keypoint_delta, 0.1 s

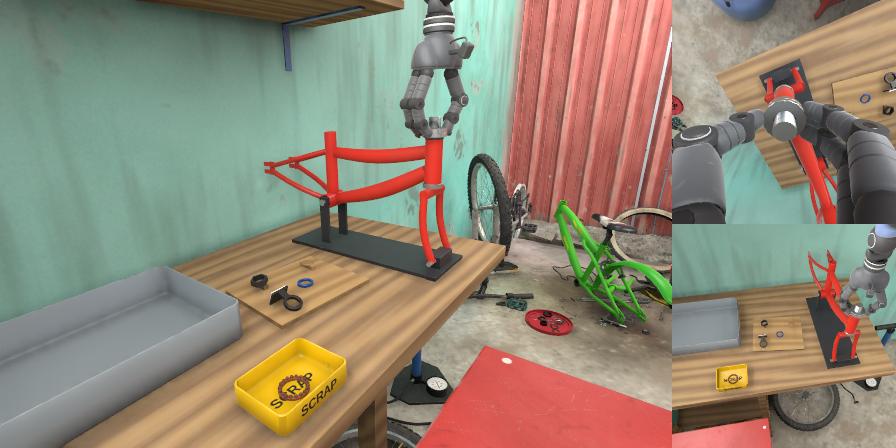R 207 69 831, 0 100 1, -90 0 -44, 41, tips 0 -33 176, 15 30 177, -15 30 177. Base. Camera 1169, -1 32 95, 100 4 0

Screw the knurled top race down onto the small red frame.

R499499499493501475510501525t500522493i500485496m500484495 B500500500
